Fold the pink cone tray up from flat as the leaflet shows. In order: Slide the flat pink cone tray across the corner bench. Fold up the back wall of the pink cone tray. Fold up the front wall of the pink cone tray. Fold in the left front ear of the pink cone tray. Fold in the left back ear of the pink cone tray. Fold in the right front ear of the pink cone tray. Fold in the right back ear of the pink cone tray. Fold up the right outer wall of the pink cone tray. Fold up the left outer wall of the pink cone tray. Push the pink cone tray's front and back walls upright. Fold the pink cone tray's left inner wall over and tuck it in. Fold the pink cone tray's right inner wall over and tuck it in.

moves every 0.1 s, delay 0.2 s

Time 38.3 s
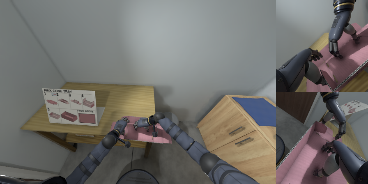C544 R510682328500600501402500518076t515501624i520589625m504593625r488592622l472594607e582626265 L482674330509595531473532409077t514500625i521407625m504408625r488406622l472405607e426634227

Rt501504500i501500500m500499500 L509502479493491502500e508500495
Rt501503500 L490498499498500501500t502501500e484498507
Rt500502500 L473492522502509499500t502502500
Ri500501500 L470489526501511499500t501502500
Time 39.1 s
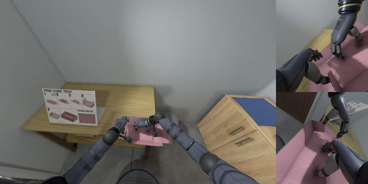C544 R510682328499600501402499518074t515501624i520589626m504591625r488592622l472594607e582626265 L476669331506598521471522407076t516499625i521407625m504408625r488406622l472405607e411630239

L479492540486503505500
L487500542484501506500
L496509536483500506500
Rt500501501 L501518521483500506500
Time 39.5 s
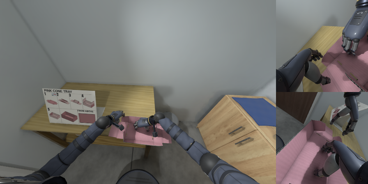C544 R510682329499600501402499518074t515501624i520590626m504591625r488592622l472594607e582626265 L466665344501600504464504407077t515499625i521407625m504408625r488406622l472405607e407624260

L502523505484500506500
L501519489485500506500
L500511478486500506500
L499505472492501504500
